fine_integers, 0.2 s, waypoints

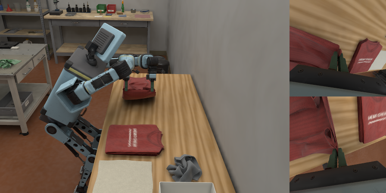R 367 18 181, 1 -34 -94, 3 -94 34, 6. L 559 25 179, 2 -34 -94, 5 -94 34, 5. Base. Camera 513 -1597 1041, 0 87 -49, 100 2 2
36661,1764,18060,27916,499,-12,569,55870,2485,17896,27937,677,125,478,0,0,0

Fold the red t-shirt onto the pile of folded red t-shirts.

36654,1772,18023,27914,503,-12,725,55873,2479,17897,27923,678,129,0,0,117,0
